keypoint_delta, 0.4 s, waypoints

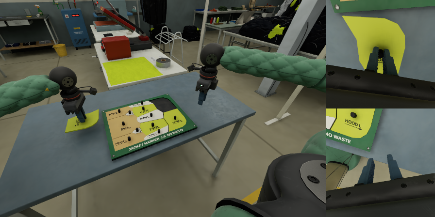R 183 392 541, -1 100 1, 53 0 85, 30. L -378 462 490, 0 100 0, 15 0 -99, 12. Base. Camera 527, 0 63 77, 100 0 0

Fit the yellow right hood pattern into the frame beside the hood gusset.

R536500497501500500501500500 L607500553506500517492500486
